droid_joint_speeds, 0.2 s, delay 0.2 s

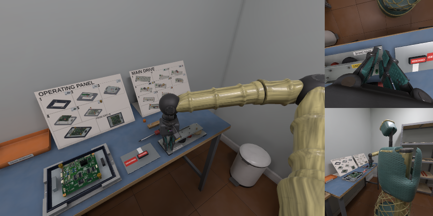R joints 108 58 69 129 94 80 -97, 566 -215 55, -1 0 -100, 24 97 0, 13. Torso joints 590. Base. Head -20 35. Camera 133 -30 605, 77 -27 -58, -33 -94 0

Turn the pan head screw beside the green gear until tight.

[-0.03, 0.05, 0.04, -0.02, 0.00, 0.04, -1.73, 0.88, -0.005, 0.000, 0.000, 0.00, 0.00, 0.00]
